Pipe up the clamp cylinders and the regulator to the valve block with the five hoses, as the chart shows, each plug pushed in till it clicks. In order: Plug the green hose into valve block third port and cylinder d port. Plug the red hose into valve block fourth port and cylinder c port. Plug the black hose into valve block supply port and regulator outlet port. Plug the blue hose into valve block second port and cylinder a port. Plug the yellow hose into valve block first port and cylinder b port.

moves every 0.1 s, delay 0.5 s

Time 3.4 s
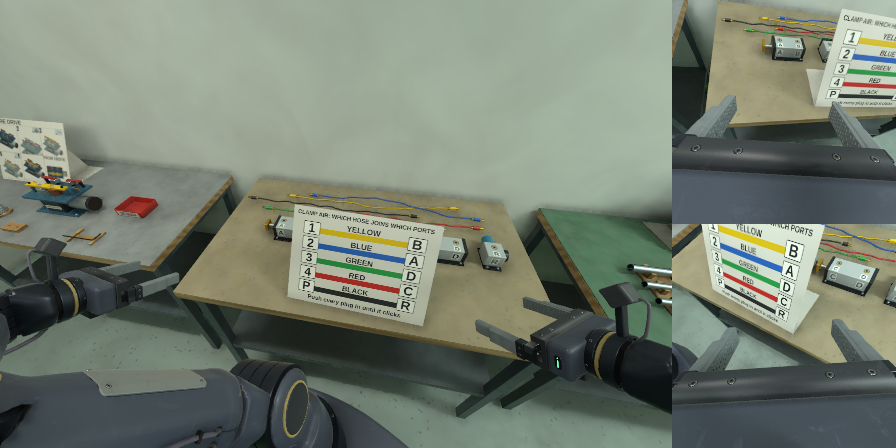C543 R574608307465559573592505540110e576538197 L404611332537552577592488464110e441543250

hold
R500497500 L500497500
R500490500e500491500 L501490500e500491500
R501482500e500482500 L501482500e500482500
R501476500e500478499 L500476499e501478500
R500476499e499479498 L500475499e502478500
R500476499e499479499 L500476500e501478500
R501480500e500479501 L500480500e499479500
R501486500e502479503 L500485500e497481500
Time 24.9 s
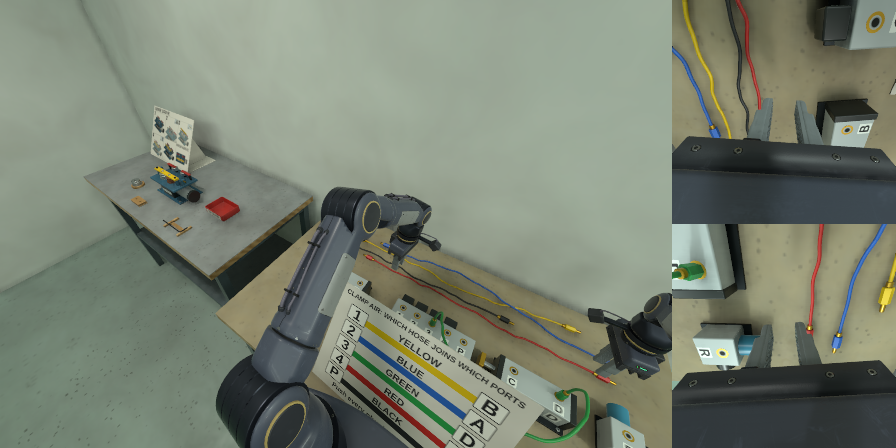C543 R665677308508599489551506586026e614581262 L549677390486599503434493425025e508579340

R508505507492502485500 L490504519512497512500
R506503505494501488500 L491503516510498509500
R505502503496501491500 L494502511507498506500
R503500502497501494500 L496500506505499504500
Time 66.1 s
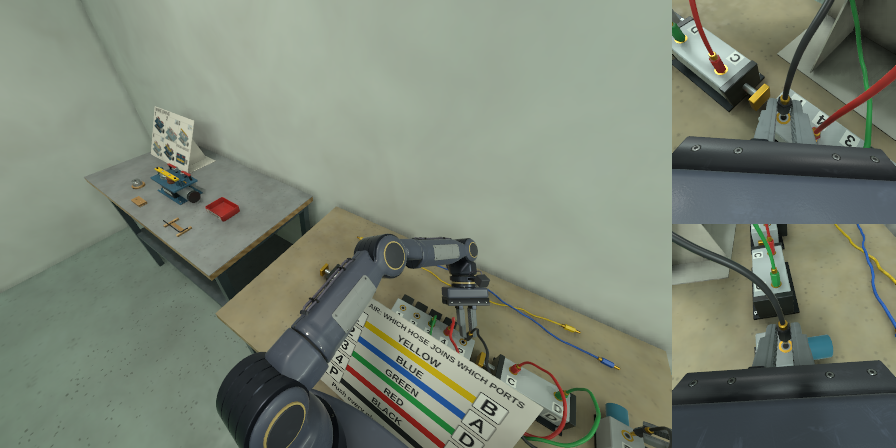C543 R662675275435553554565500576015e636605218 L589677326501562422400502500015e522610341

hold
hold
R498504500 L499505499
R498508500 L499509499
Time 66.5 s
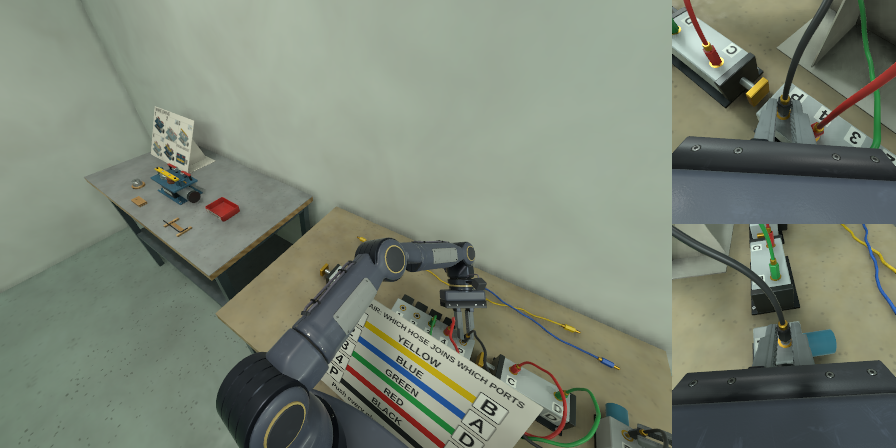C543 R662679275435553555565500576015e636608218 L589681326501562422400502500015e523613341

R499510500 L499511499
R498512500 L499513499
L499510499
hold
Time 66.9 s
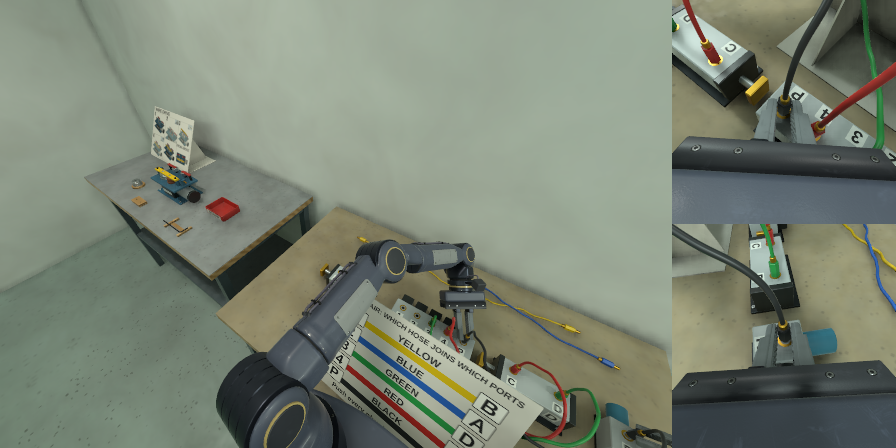C543 R662680275435553555565500576015e637609219 L589681327501562422400502500015e524614341

R499502500 L499505499
R498497500 L499500499
R498496499 L499498499
R498495499
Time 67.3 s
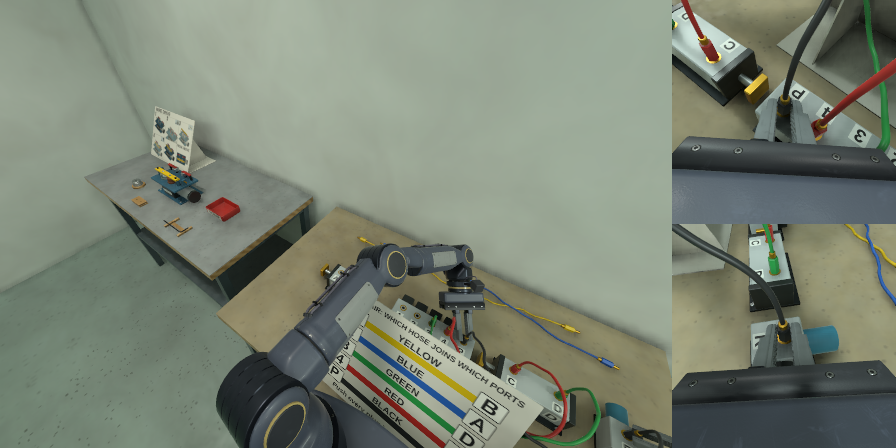C543 R663682275435552555565500576015e638612220 L590683327501561421400502500015e525617341

hold
hold
R499499499
R499503499
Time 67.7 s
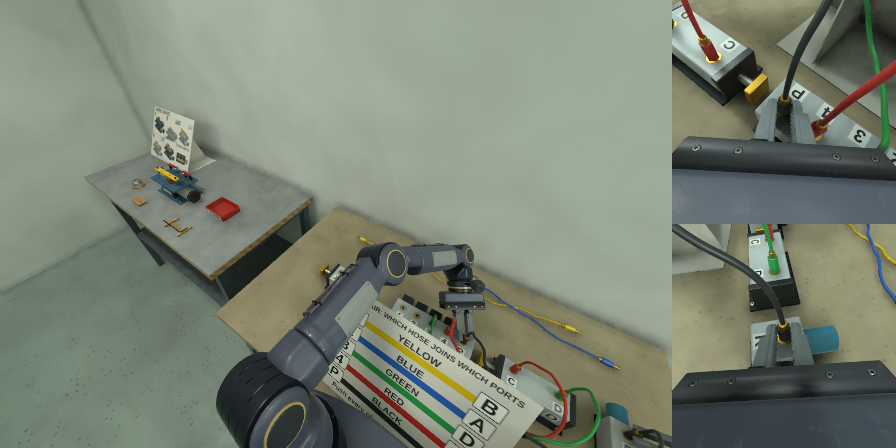C543 R662681275435553554565501576015e636610219 L589682326500562421400501500015e524615340

R499506499
R499509499
hold
hold
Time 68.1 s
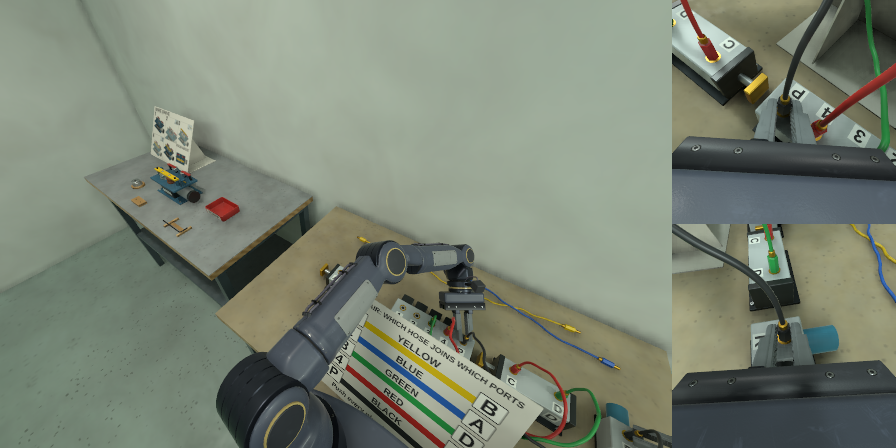C543 R662681274435554554565500576015e636609219 L589683326501562422400501500015e523614340

R499505500
R498501500
R498500499
hold
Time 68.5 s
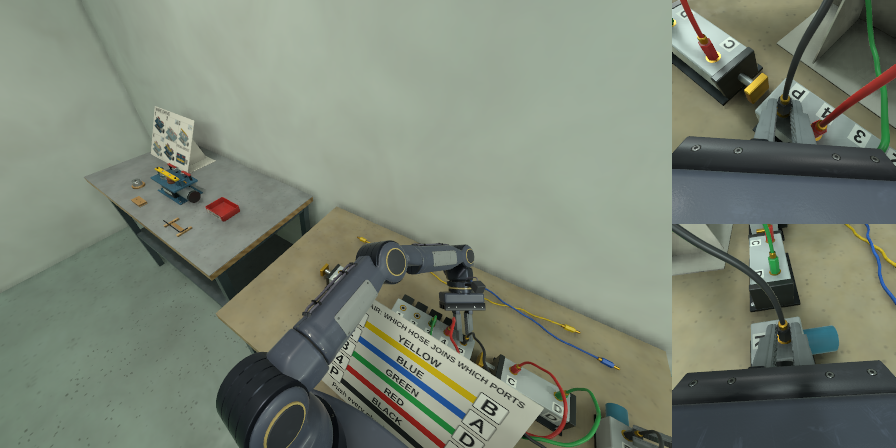C543 R663682275435552555564500577015e637612219 L589683326501563422400502500015e524614341

hold
R499500499499500500514 L499498499500500499514
R499500500499500500510 L498498499500500499510
hold
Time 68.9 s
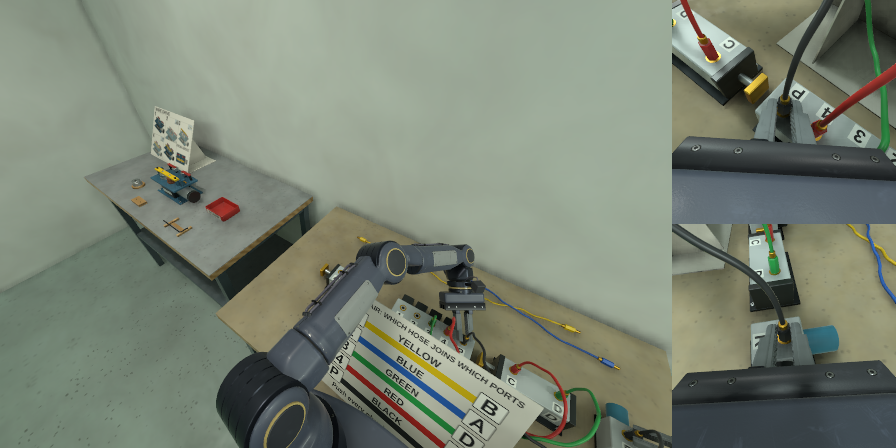C543 R662681275435553555565500576015e637610219 L589683326500563422400501500015e524614340

hold
R498499499
L498500500
R501496497500500499500 L498497504501500500500
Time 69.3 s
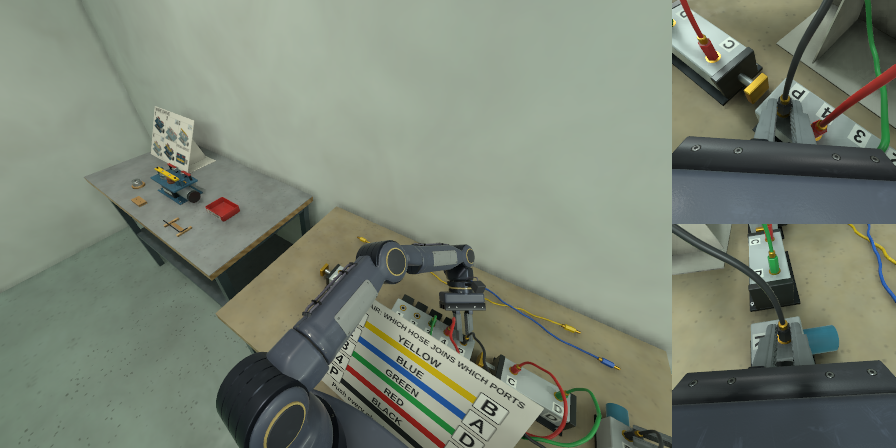C543 R662681274435553554564501576015e637610219 L589683326501563422400502500015e523614341

R507491493499500498500 L499491510503500500500
R514486490496500495500 L498485519506499500500
R518483490494499491500 L496481527509499501500
R516484496493499489500 L494483531511498501500
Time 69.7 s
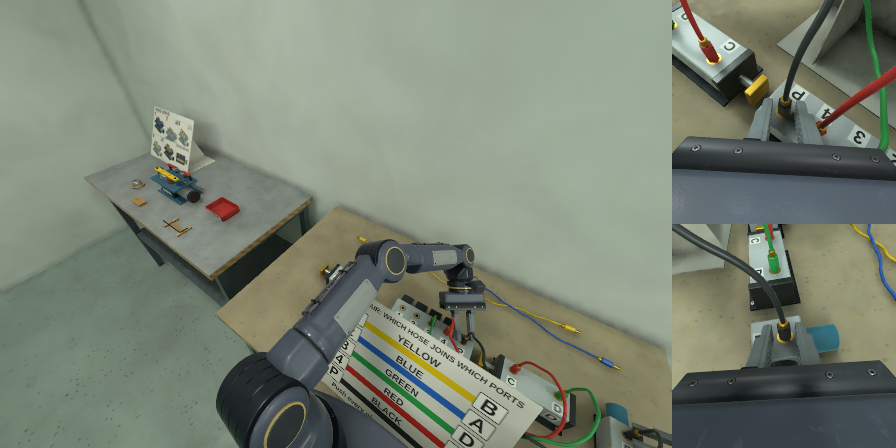C543 R662682274435553554565501576025e636610219 L589682326501563422400502500025e523614341

R512489507492498486500 L492488532512496502500
R506494516492498486500 L489494531513495503500e491487504
R504496519493498486500 L488496533515493503500
R503497519493498486505 L487497534516493503507
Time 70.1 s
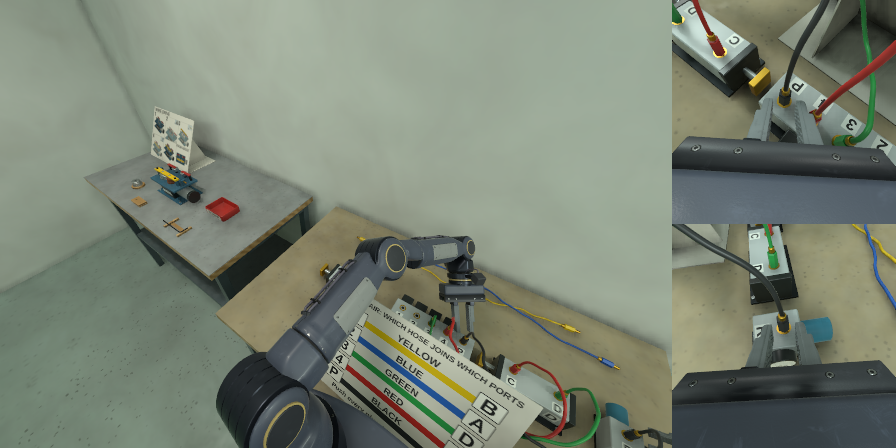C543 R668677271439561551564500577025e636606219 L588677334501569428400501500025e523609341

R503497519493498486500 L487498535516493504500
R503498520492497486500 L487498535516493504500
R504499522491497485500 L486498535516493503500
R504499522492498484500 L485499535516493503500
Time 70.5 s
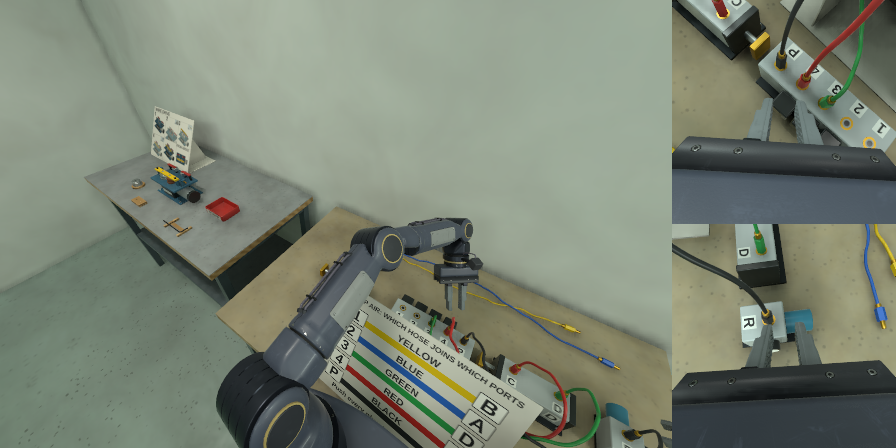C543 R672674276452577541562496579025e634596225 L585673349503582443400498492025e519601342

R503499521492498484500 L485501535516493504500
R503501520492497484500 L486501533516493504500
R504502520492497484500e489493523 L485502533516493503500
R504503520492498484500e489495524 L484503534517493503500
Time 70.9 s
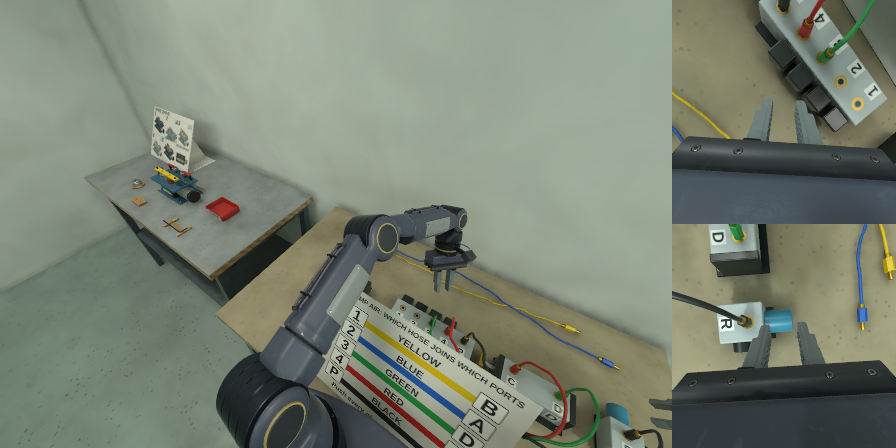C543 R675673287471592528557493582030e630588233 L579673366503595468402496479032e515594342

R503503520491498484500 L484504534517493504500
R503504520491497484500 L484504533516493504500
R502505519492497484500 L484506532516493503500
R502505519492497484500 L484506532516493503500
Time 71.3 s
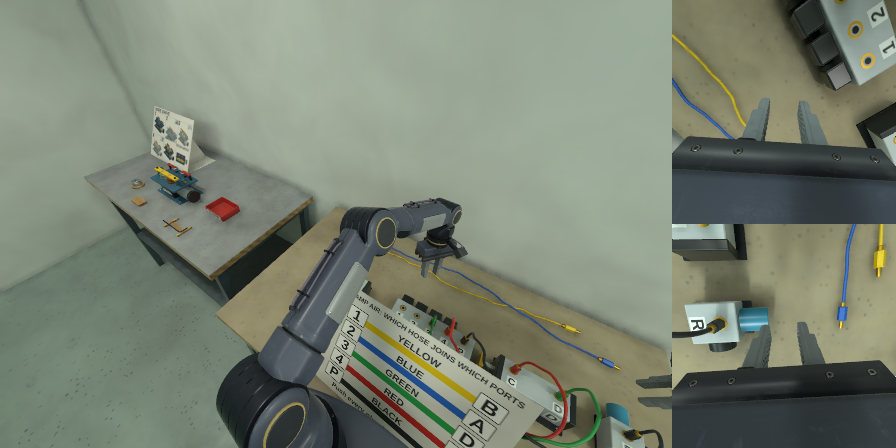C543 R677674296493599516551490585030e625582242 L573674381500600491405497467032e514589341

R503505519492497484500 L483505532516493504500
R503505520492498484500 L483506531516493504500
R503505519492498485500 L484506531516493503500
R502505518492497485500 L484505530516493503500
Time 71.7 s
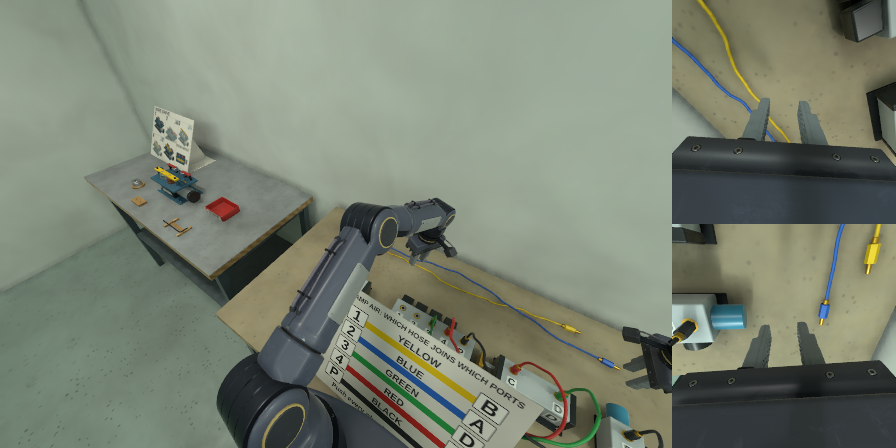C543 R679677303513599505546490588030e618581255 L567676394495599513409501458032e515587340

R502504517493497485500 L485504528515493503500
R502503515494498488500 L488503523513495503500
R501502511495499491500 L490503517509496502500
R500501505497499495500 L494501509505498501500
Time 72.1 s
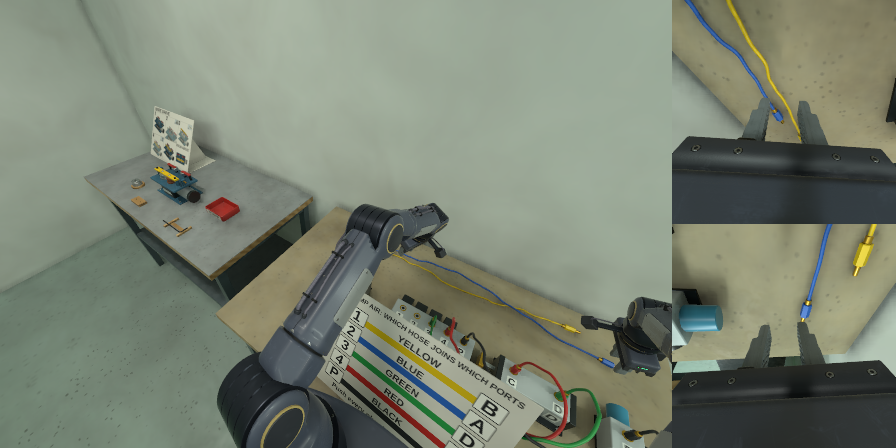C543 R680679312536593493540491591030e610584269 L560679409487593535414507449032e518589338

hold
R499499499500500499500 L499499499501500500500
R499499499 L499499499
hold
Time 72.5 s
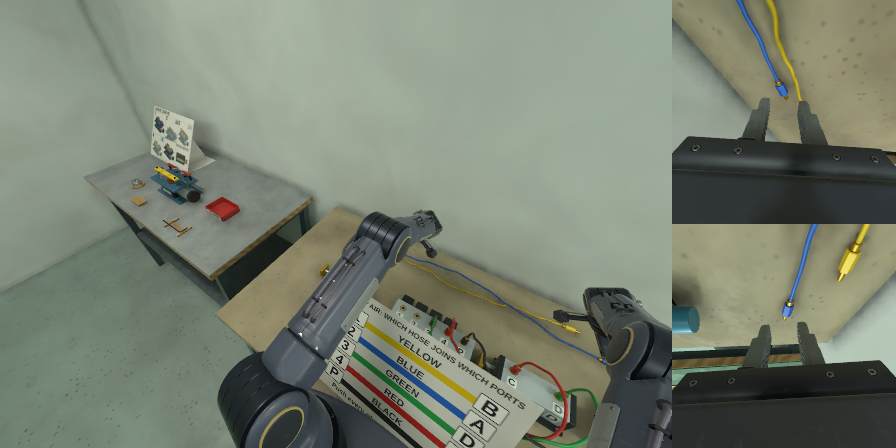C543 R682681318553584486535493593030e603591278 L555681419480584550418513444032e522593337

hold
hold
R500499498 L499500498
hold
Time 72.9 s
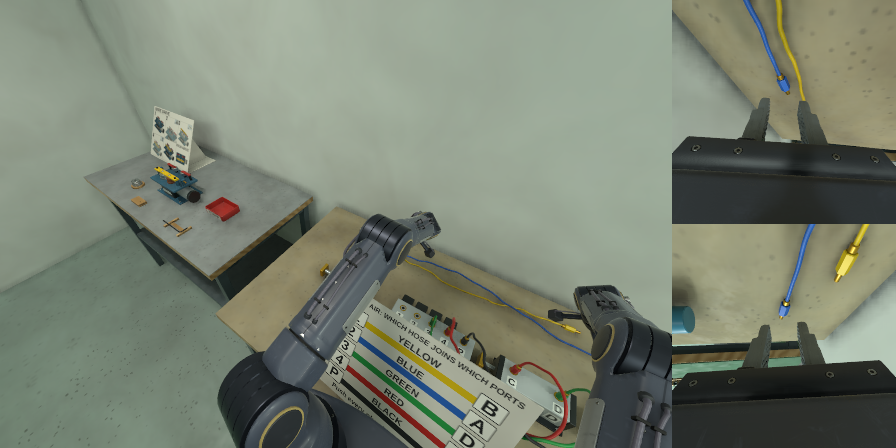C543 R682681319554583486535493594030e602592280 L554681420479583551418514444032e523594337

hold
hold
R501506499500501498500 L498506504501500501496
R504513498499502495500 L496513508
R508520498497502494500 L494522513501500501500
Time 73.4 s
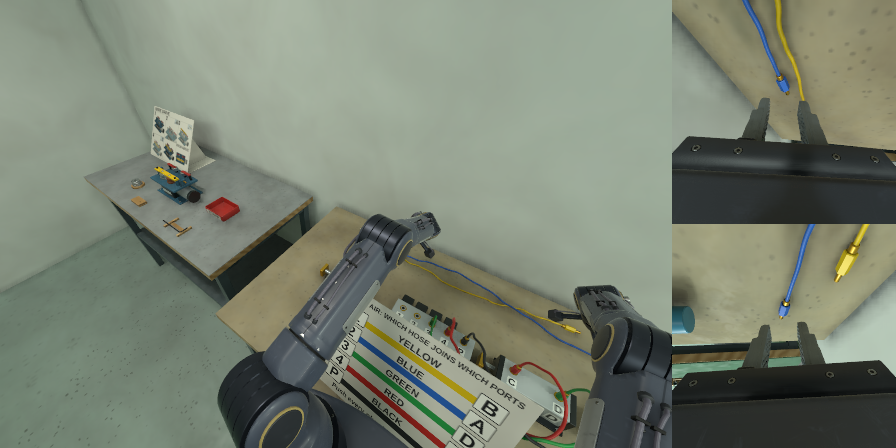C543 R682681319554583486535493594030e602592280 L554681420479583551418514444032e523594337

R510523498497502493500 L494524516502501501507
R512523496498501494500 L494523515502501501500
R513519496 L495519512
R512515495500501499500 L495514508
R509512496 L496510506
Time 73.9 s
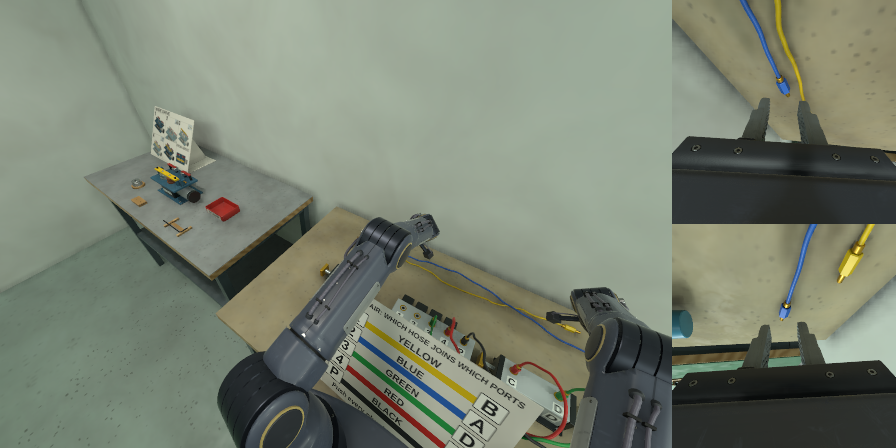C543 R683685319558580484536493593030e601598282 L553685423478583552418514444028e523601339

R504506498 L497506504
hold
hold
L497506503501501499471
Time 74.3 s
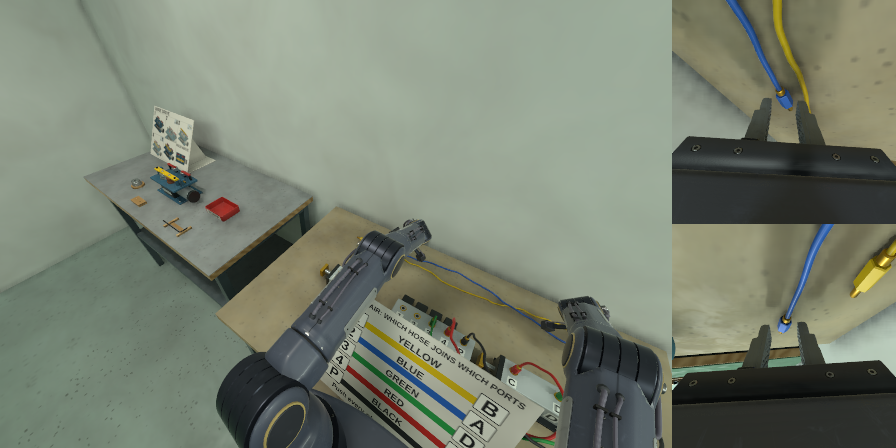C543 R689695317562576480537493593030e604610283 L551695429477581554418513445028e522613341

hold
hold
hold
L498504502501500500500
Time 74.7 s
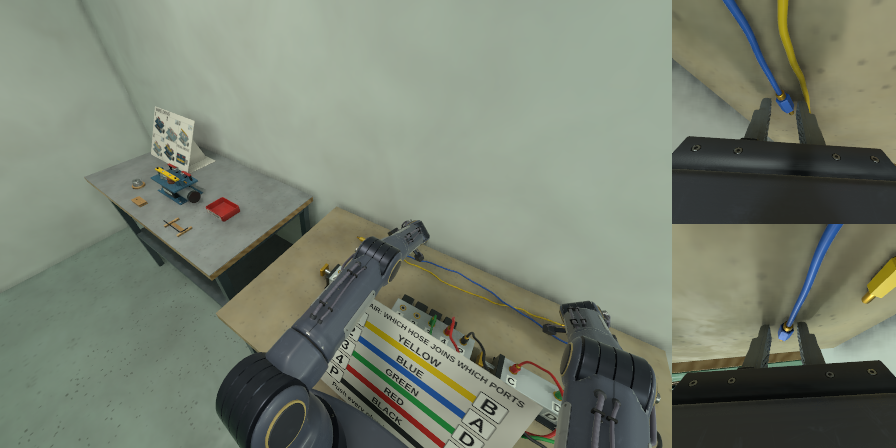C543 R691697317562576480538493592031e605613283 L551696430477581553418513445029e522615343

R499500500
R499500500501499500469
hold
hold
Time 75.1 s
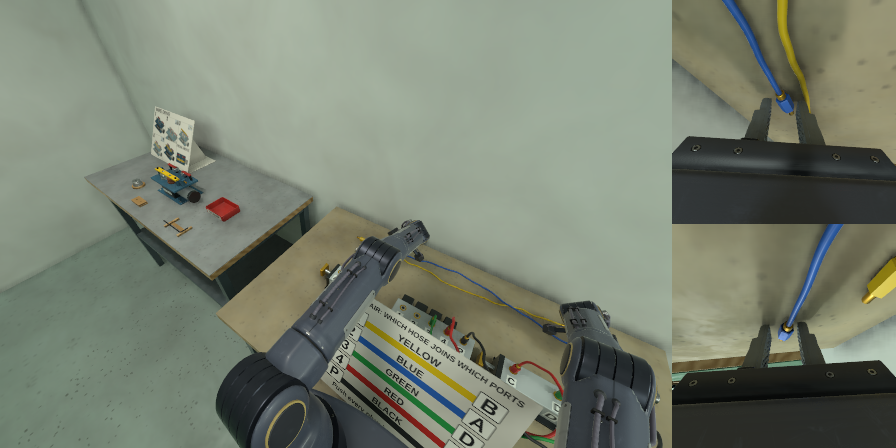C543 R691697317562575480538493592031e605613283 L551697431478581554417514445018e522615342

hold
hold
hold
R499499499 L497501499
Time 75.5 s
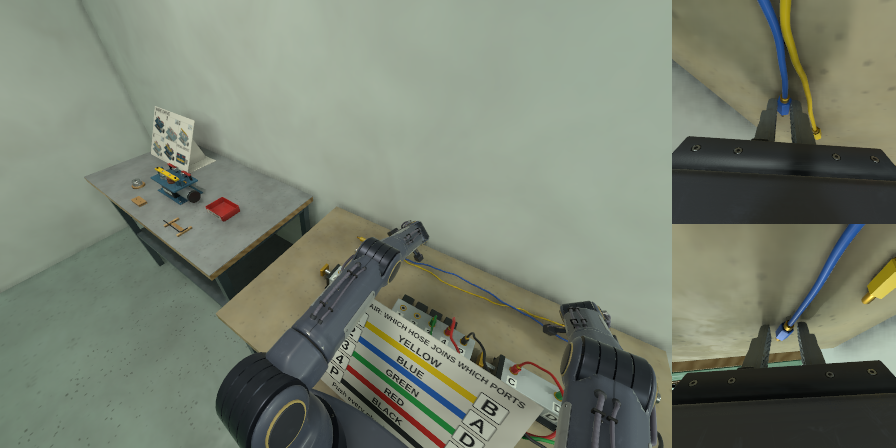C543 R691697317563575480537493593031e605613283 L551697431478581554418514445015e522616342

R499492499 L497495498
R498483499501500501500 L497485496499500499500
R493472498503500503500 L499472490497500496500
R486465498506499507500 L499464482494500493500e485452501
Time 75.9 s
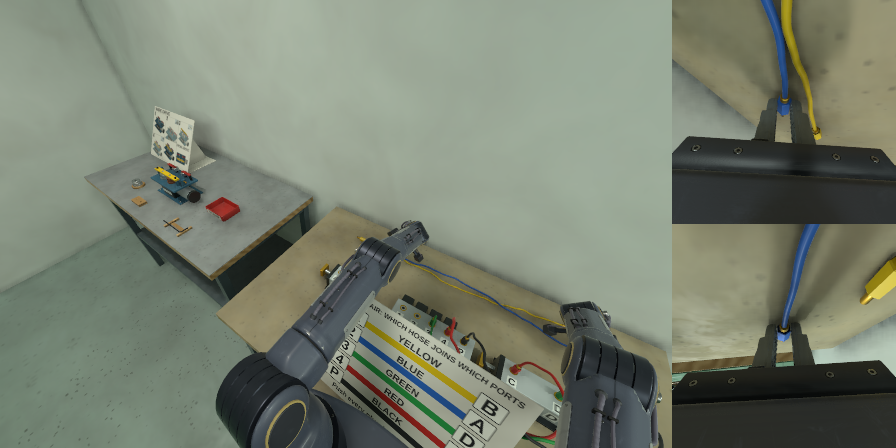C543 R691697317563576481537493593016e605612283 L551697431478581554418514445015e522615342

R478464499508498510500 L495463478492501490500
R473466502509498512500 L489465479490501488500
R469471505509498512500 L484470484490501487500
R467475507510498512500 L481474488490501487500
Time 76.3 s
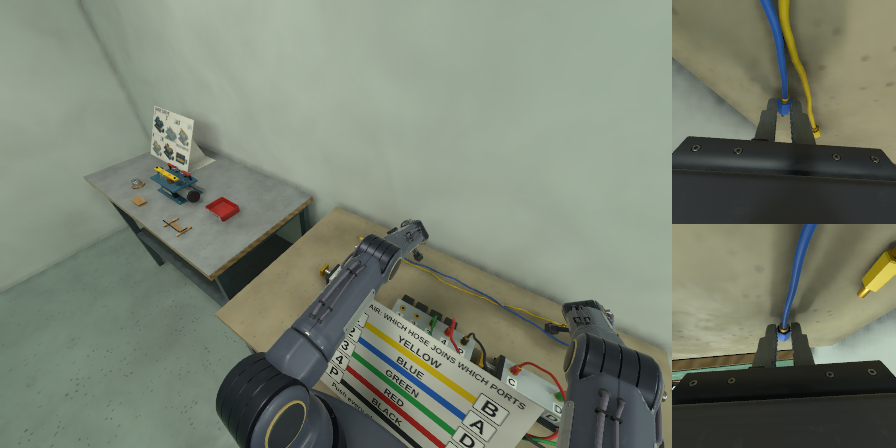C543 R690691316561577482537492592016e604604282 L550691429480583553418515445015e520606341

R466478507510499512500e504471477 L481478491490500488500
R469481507509499511500 L483481493491500490500
R476485505506499509500 L487486495494501492500
R485491502504499506500 L491491496497501495500
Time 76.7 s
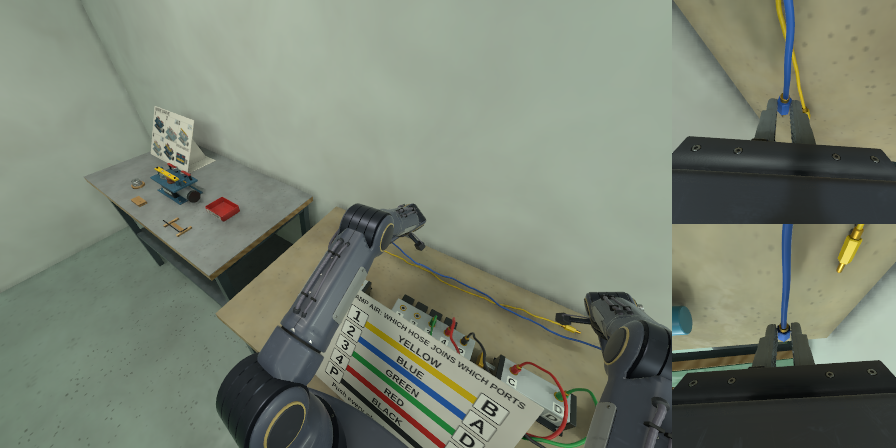C543 R681678317550586493536487592016e604583274 L548678422493590543420520444015e508583343

R492495501 L495495498498500498500
hold
hold
hold
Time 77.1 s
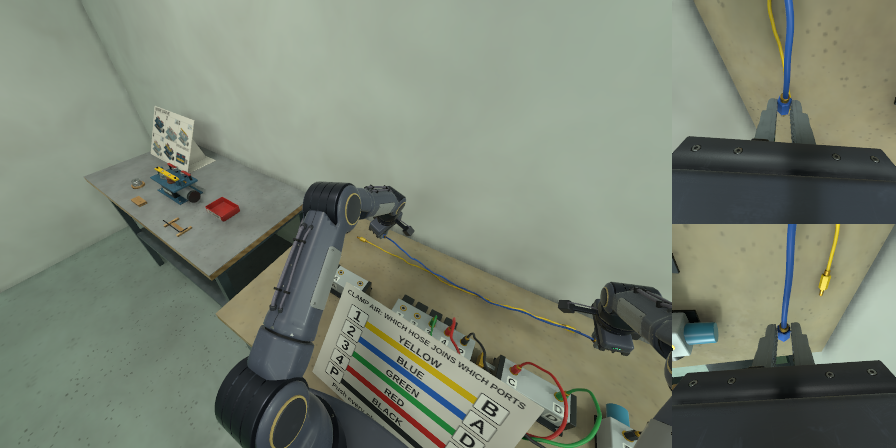C543 R668669321535593506537480591016e604572265 L541669418508595531423526441015e493575345

hold
R492495501502499503500 L494495498498500497500
R482489503505499506500 L488489496496501494500
R471482506508499509500 L481483494493501491500
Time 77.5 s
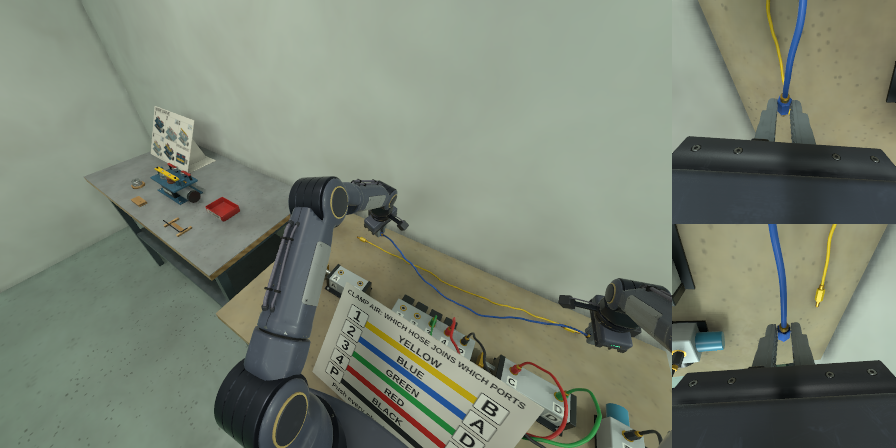C543 R665668322531595509537479590016e604570264 L539667418511595529424527441015e491575345

R463478508509498511500 L476479494491501489500
R457475510510498513500 L472476493490501487500
R455473510511497514500 L472474493489501486500
R455472510512497514500 L472473492489501486500
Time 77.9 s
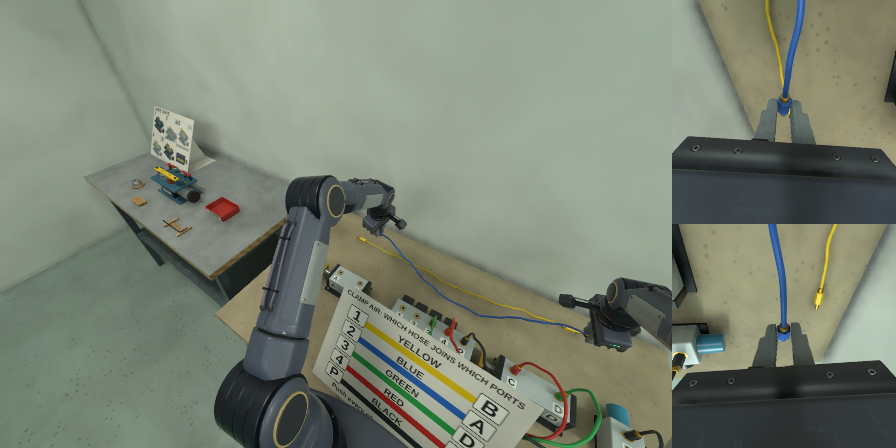C543 R661666322527595512538478590016e604568261 L536665417515595526425528441015e486573345

R455473510511497515500 L472474492489501486500
R452474510510496515500 L471475490489502486500
R450476509510495514500 L471476488489502486500
R450479507509493513500 L472479486489502487500
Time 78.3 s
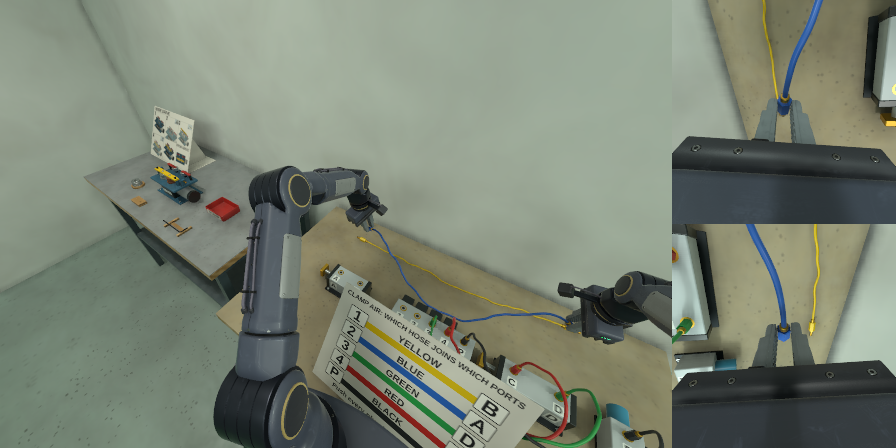C543 R643655327509596528539471587016e604560251 L525655414533594512430533437015e469570345

R449483505508491512500 L474484483490502487500
R447487503506489511500 L476488480491503488500
R446492501504486509500e505504497 L477492477491504489500
R447497499502484507500 L481498474492504490500
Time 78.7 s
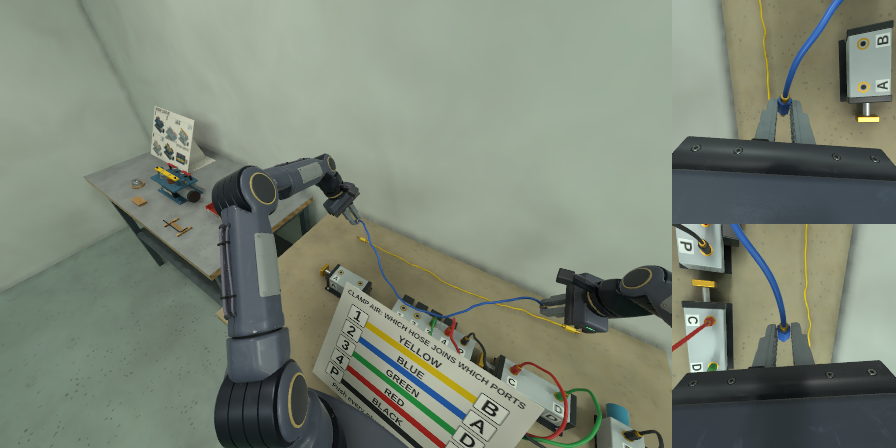C543 R623644332487590542541466585016e603555242 L513644410552585496435537433014e454571343

R450503498501484506500 L485503474494503492500
R453507499499483505500 L488506475494503494500e484505496
R457510501497482504500 L492509477493503495500
R463512504496483505500 L496513482493503497500
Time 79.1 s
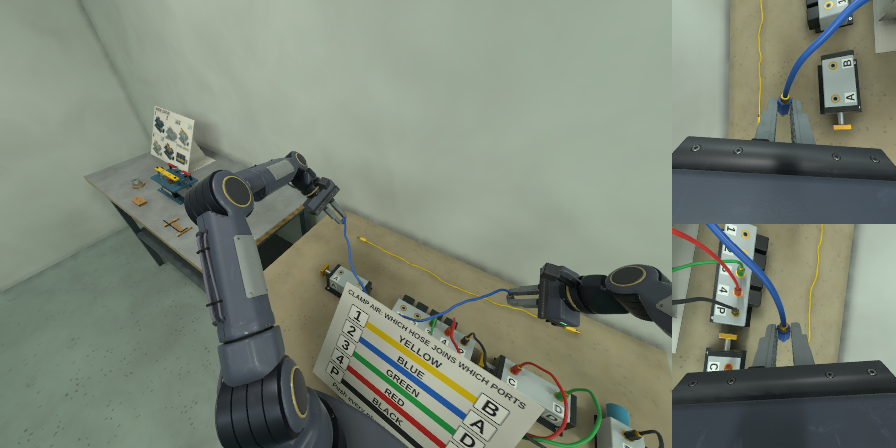C543 R599638334466582546532464588016e604554238 L502639402566573482439538430014e444572340

R467515506494484505500 L499515486492503499500
R474517508493485505500 L503516489491502501500
R478518510492485505500 L506517492492501502500
R482520512491485505500 L507516495493501502500
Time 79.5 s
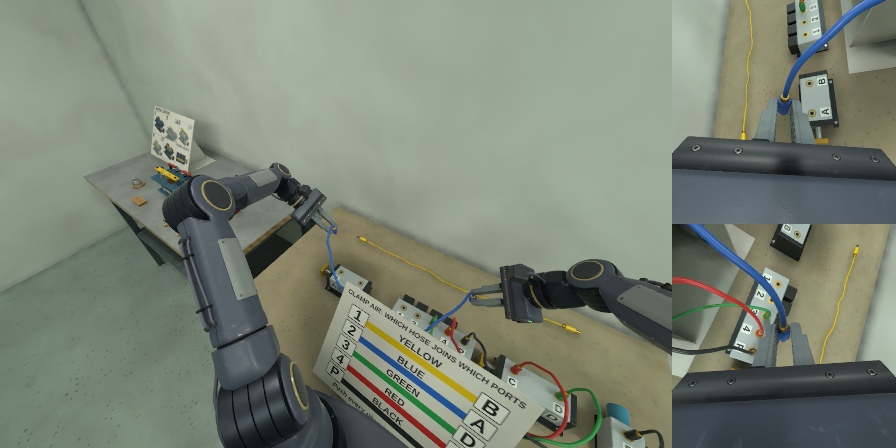C543 R579641334450580534511467594016e605557245 L497642392573563473440538429014e437573338

R485520513491486505500 L507514498493500503500
R486523514490487505500 L510520498491500504500
R488525514489488505500 L512527499489501505500
R491529511490490506500 L511533500489501506500
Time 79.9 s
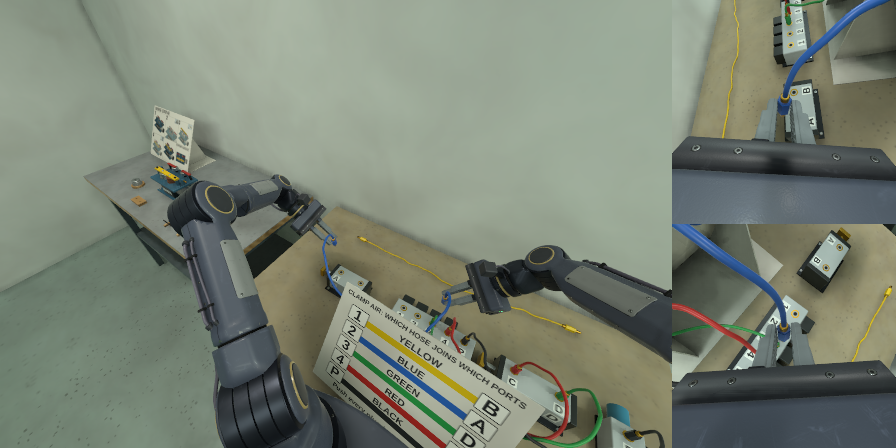C543 R566648338438577512490477597016e605568261 L498649388572559463438529427014e438579342

R495531507491494506500 L508534500490500506500
R498527503493497505500 L505528498492500505500
R500519500496499503500 L502519499496500504500
R500509498498500501500 L500509499
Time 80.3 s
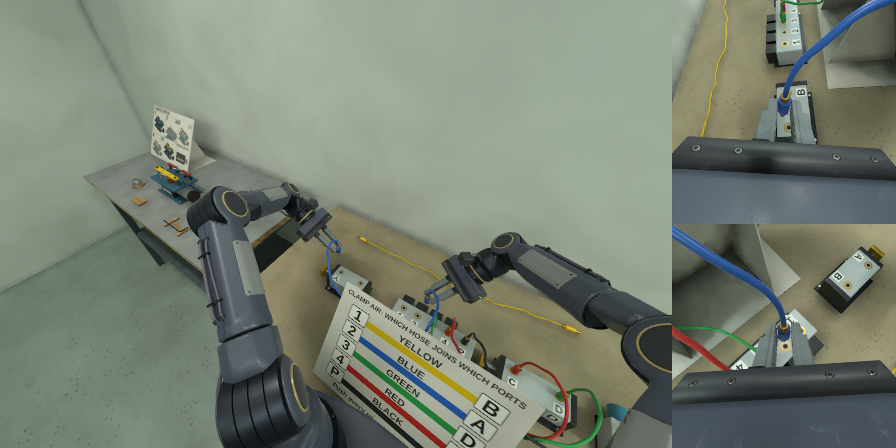C543 R560660345432571484470493595016e600587279 L502660387567557452436512424014e443587348

hold
L500499498500500500500
hold
hold
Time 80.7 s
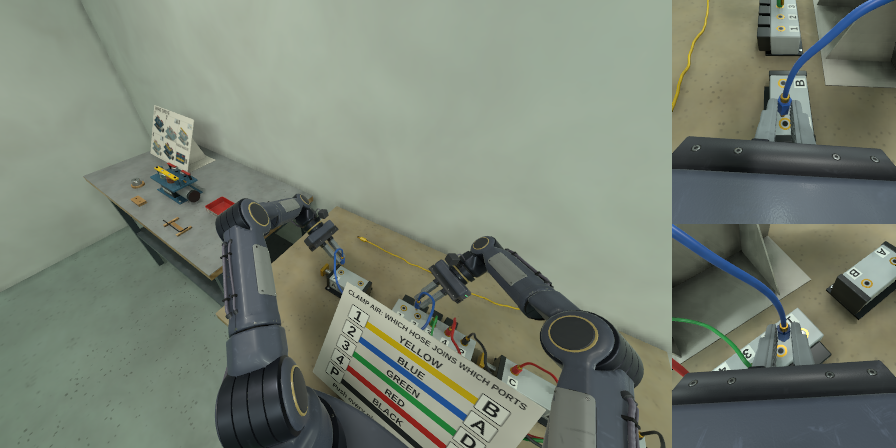C543 R559670347428565474466499594016e595604288 L504671388563556447435501424014e449598353

hold
R501499499 L501498499
hold
L501498498
hold
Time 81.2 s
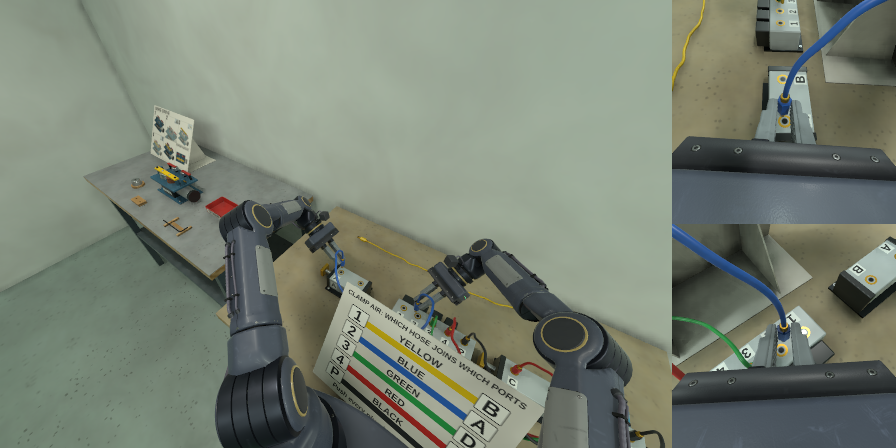C543 R559671347428565474466500594016e594605289 L504672388563556447435500424014e449598353

hold
hold
R504504496502500502500 L499504498499500500500
R506508495503500503500 L498508497
R506508495503500503500 L498509496
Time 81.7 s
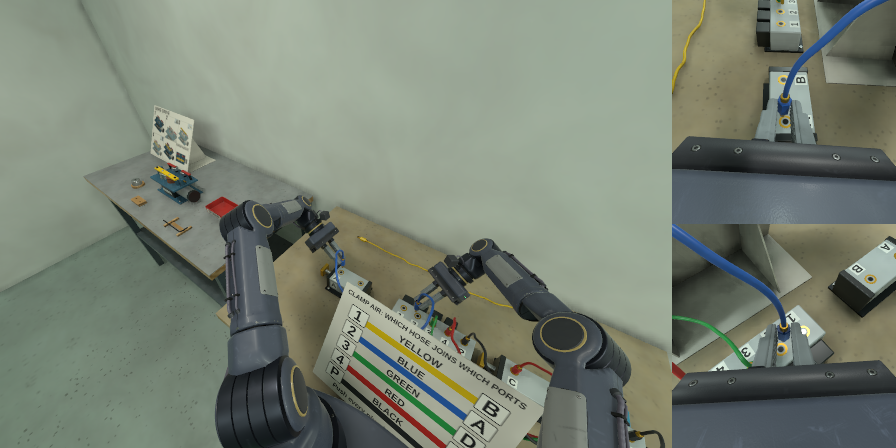C543 R559671347428565474466500594016e594605289 L504672388563556447435500424014e449598353

R505506495503500503500 L498507496500500499500
R503507496 L498507497
R501508498 L500508498
R500510499 L501510499
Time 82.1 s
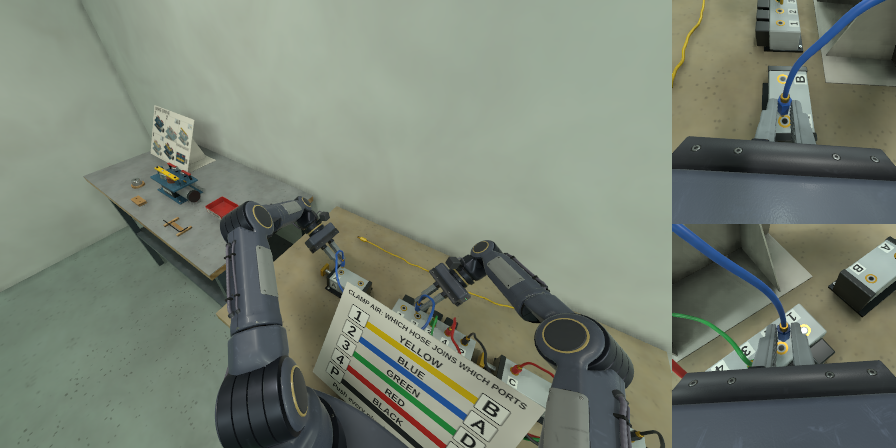C543 R561673346427563476466497594016e596606288 L504674387563556446435499424014e449600354

R500511498 L500510499
R500508498 L501507498
hold
hold
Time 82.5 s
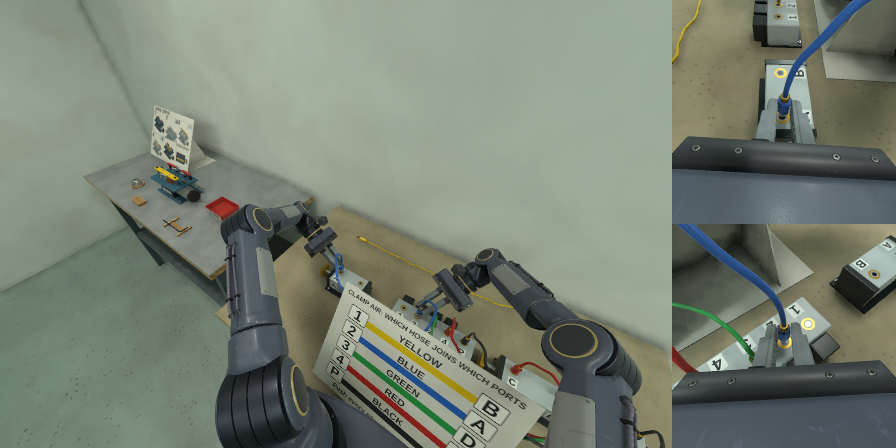C543 R562677346425562477466494594016e598608287 L503678387564555446435500424014e449602354

hold
hold
R500506498 L501506499
R500510498 L501510499
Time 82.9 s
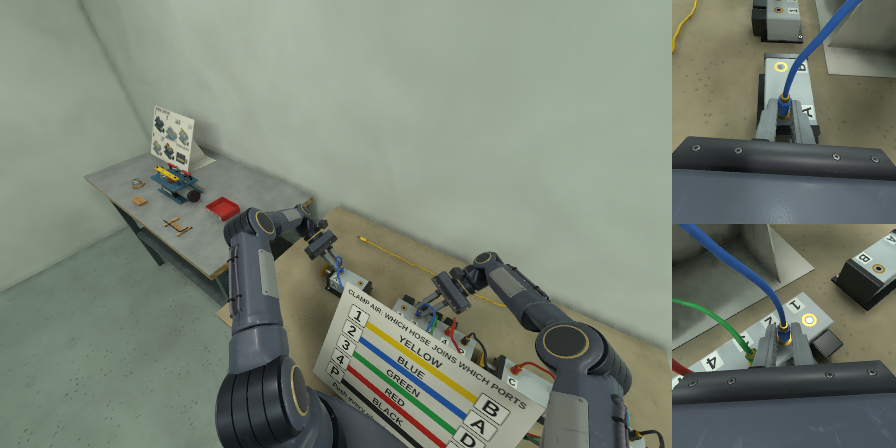C543 R562679346424561477466493594016e598611288 L503680387564555446435500424014e449605355

R500513498 L501512499
R500514498 L501512498
R500513498
R500511498
